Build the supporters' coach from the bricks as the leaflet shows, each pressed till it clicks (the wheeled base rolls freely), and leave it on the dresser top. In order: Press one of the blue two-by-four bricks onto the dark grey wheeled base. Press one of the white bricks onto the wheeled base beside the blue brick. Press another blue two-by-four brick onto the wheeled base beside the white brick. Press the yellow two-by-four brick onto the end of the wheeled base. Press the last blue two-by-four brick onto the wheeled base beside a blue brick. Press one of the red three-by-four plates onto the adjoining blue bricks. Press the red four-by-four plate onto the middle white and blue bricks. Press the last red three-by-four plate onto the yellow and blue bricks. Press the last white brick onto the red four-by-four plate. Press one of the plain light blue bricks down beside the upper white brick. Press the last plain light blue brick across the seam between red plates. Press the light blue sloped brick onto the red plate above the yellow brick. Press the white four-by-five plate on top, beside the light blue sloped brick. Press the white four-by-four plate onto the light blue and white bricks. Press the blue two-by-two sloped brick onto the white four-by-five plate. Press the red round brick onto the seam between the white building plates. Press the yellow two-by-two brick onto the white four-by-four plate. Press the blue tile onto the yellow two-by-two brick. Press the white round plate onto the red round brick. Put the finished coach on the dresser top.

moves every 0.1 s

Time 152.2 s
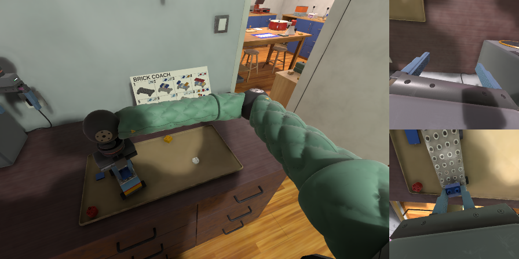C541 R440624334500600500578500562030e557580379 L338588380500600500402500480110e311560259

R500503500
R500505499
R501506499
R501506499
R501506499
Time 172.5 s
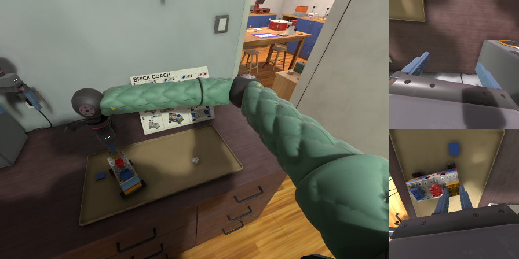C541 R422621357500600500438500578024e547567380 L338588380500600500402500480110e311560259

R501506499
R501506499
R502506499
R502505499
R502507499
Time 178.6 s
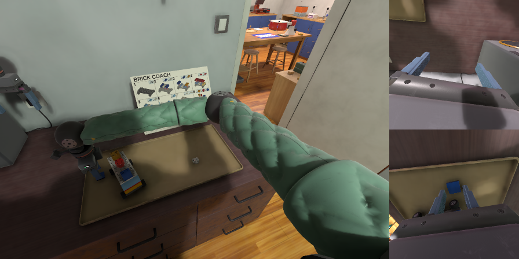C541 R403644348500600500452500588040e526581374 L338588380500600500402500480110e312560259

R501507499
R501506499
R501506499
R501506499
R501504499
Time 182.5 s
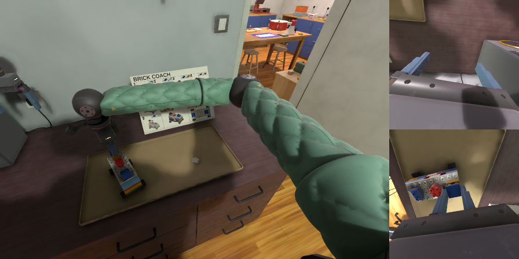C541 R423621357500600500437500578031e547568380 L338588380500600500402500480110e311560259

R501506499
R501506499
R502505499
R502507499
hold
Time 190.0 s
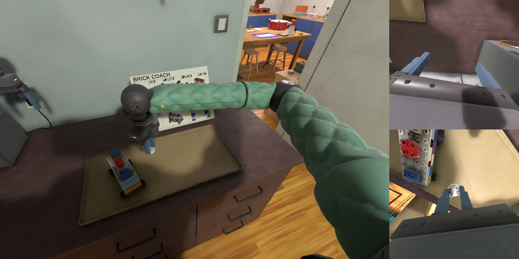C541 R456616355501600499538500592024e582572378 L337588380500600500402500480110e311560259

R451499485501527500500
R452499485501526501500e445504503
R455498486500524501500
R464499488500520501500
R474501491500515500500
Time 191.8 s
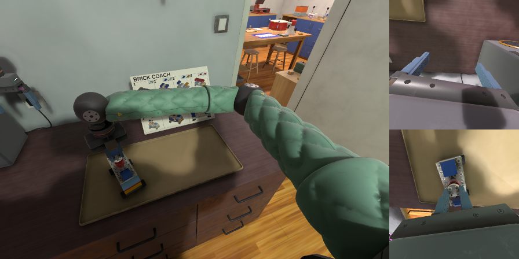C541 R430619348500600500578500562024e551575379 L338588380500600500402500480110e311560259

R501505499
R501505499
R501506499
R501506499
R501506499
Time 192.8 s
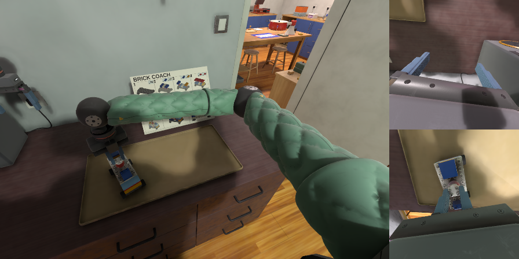C541 R429622348500600500578500562024e551578379 L338588380500600500402500480110e311560259

hold
hold
R501501499
R501499499500500500540
R501499499500500500540
R502499498500500500540
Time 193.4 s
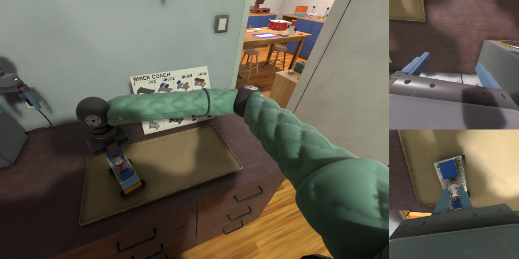C541 R429622348500600500578500562024e551577379 L338588380500600500402500480110e311560259

R502499498500500500540
R501498499500500500530
hold
hold
hold
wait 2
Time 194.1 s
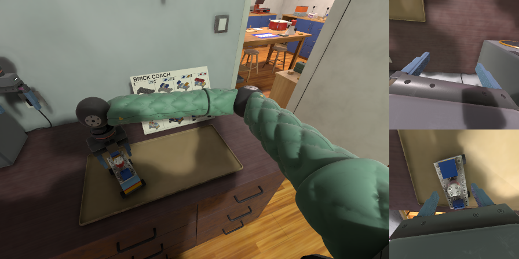C541 R430622348500600500578500562077e551577379 L338588380500600500402500480110e311560259

R502499499
R502504499
R501510499
R501512499
R501512500
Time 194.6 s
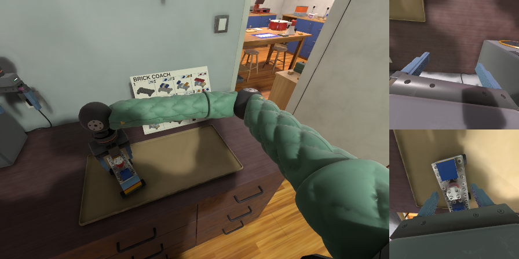C541 R430627348500600500578500562077e551580378 L338588380500600500402500480110e311560259

R501511500
R501512499
R501512499
R501513499
R501512499
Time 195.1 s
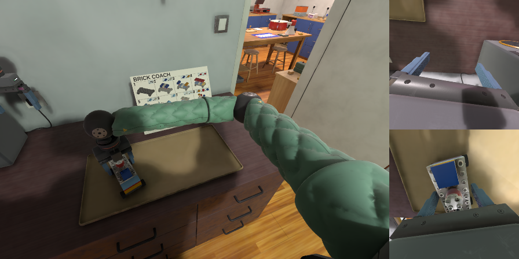C541 R430634348500600500578500562077e552583378 L338588380500600500402500480110e311560259

R501511499
R501511499
R501511499
R501507499
hold
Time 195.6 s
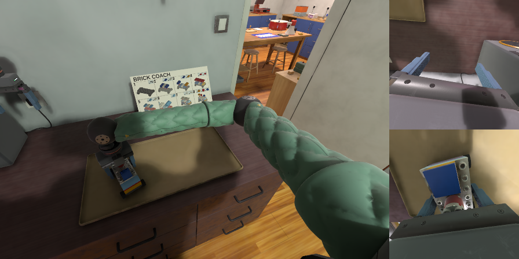C541 R430640348500600500578500562077e552587377 L338588380500600500402500480110e311560259

hold
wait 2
R501498500500500500460
R501498500500500500460
R501498499501500501460
R501499499501500501490
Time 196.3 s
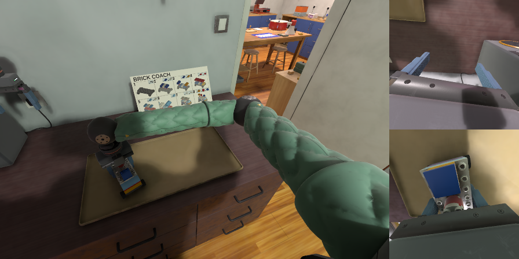C541 R430639348500600500578500562063e552586377 L338588380500600500402500480110e311560259

R501499499500500500490
R501496499500500500490
R501491499
R501485499
R501483499
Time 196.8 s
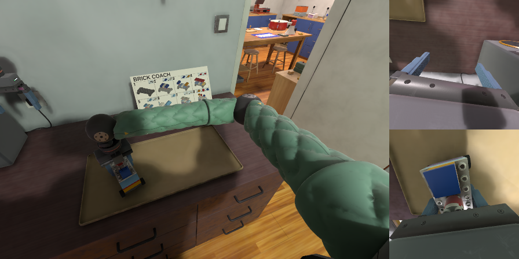C541 R430636348500600500578500562063e552585377 L338588380500600500402500480110e311560259

R502484499
R501487499
R501492499
R501495499
hold
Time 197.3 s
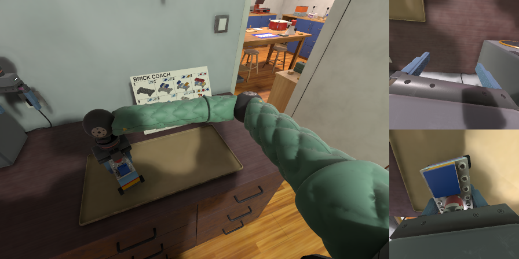C541 R430632348500600500578500562063e552583378 L338588380500600500402500480110e311560259

hold
hold
R497497499
R492496498
R481495496
R470496495
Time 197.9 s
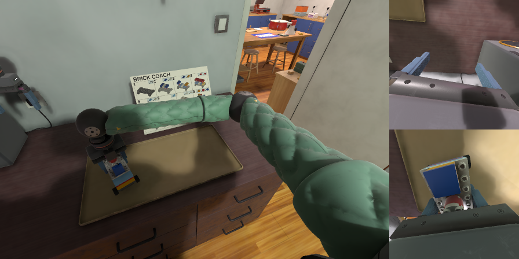C541 R423631347500600500578500562063e547582377 L338588380500600500402500480110e311560259

R461497494
R459497494
R458497493
R459497493
R458498493
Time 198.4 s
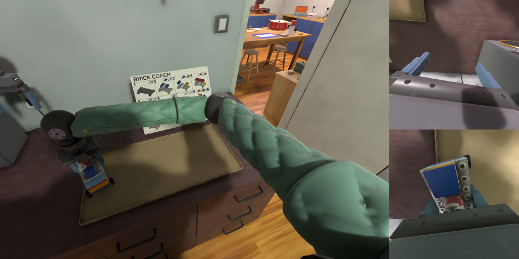C541 R401631344501600500578500562063e526581374 L338588380500600500402500480110e312560259

R457498493
R457498493
R458497493
R458497493
R460497494
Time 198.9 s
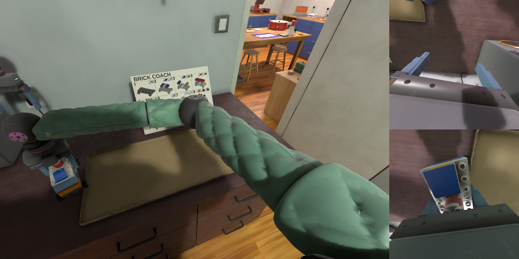C541 R377631341501600500578500562063e504579366 L338588380500600500402500480110e312560259

R465498494
R472500495
R482503497
R490505499
R497503500
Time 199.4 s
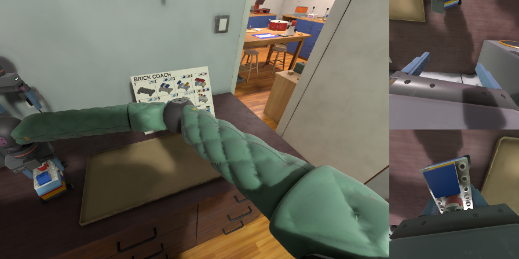C541 R366633340500600500578500562063e492579359 L339588380500600500402500480110e312560260

R500500499
hold
hold
hold
R502502499
R502506499
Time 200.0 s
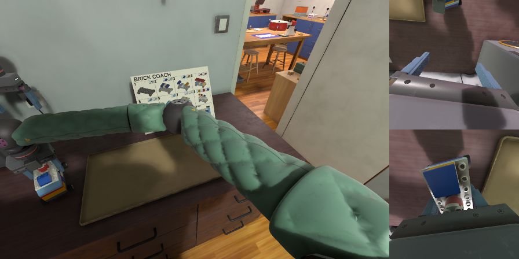C541 R366635340500600500578500562063e491579359 L339588380500600500402500480110e312560259

R502509500
R501509500
R501508499
R501506499
R501503499
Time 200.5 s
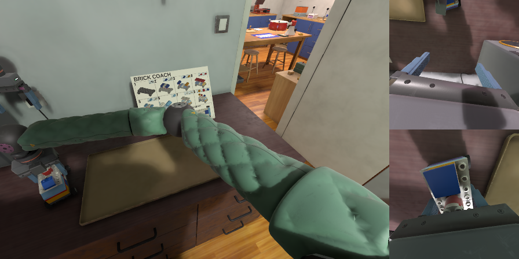C541 R366641340500600500578500562063e491582358 L339588380500600500402500480110e312560259

hold
hold
hold
hold
R501499499500500500510
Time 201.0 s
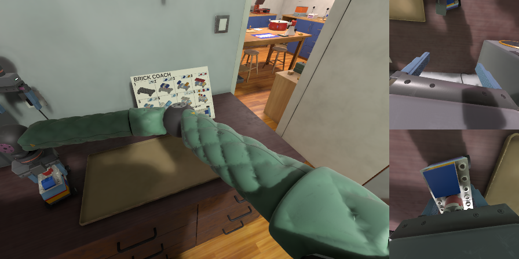C541 R366641340500600500578500562063e491582358 L339588380500600500402500480110e312560260

R501499499500500500509
hold
hold
R501497499
R501492499
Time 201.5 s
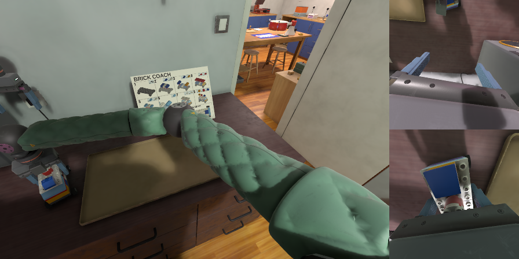C541 R366641340500600500578500562072e491582358 L339588380500600500402500480110e312560259

R501485499
R501474500
R502465500e494489499
R502458499e494486499
R502455498
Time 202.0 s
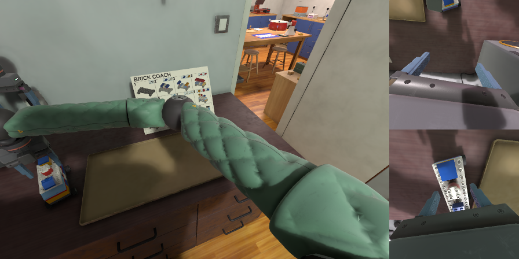C541 R366624340500600500578500562072e491576360 L339588380500600500402500480110e312560259

R504455496
R507457493500500500508
R516462486
R526469478e512474510
R532481473e515478511
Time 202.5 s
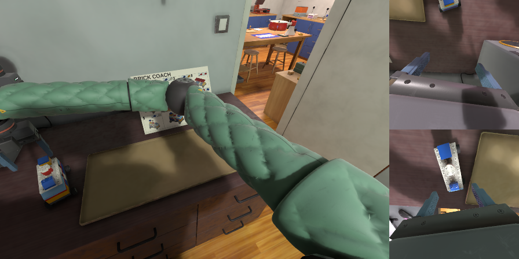C541 R374604333500600500578500562080e495563364 L339588380500600500402500480110e312560259

R533489472
R527497476
R520501482
R512502489
R506501495
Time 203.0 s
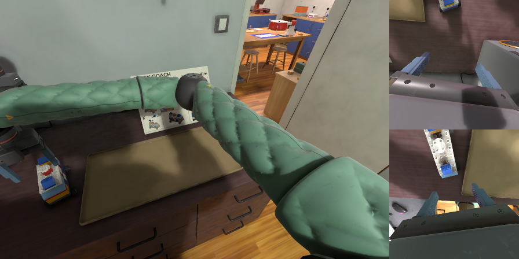C541 R384604323500600500578500562080e501561368 L338588380500600500402500480110e312560260

R502500498500500500500
hold
hold
hold
hold
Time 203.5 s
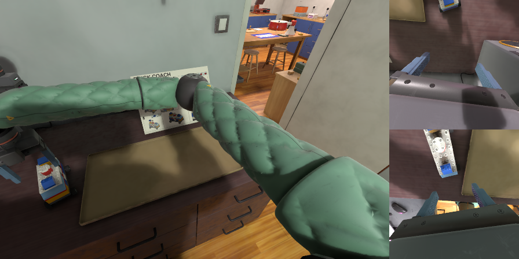C541 R384604323500600500578500562080e502562368 L338588380500600500402500480110e312560260

hold
hold
hold
hold
hold
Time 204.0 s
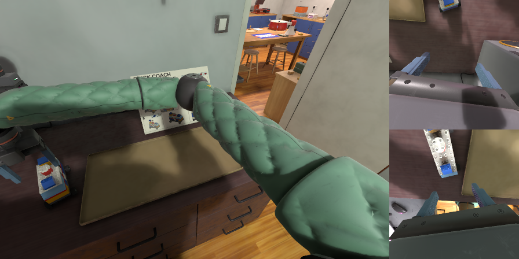C541 R384604323500600500578500562080e502562368 L338588380500600500402500480110e312560260

done
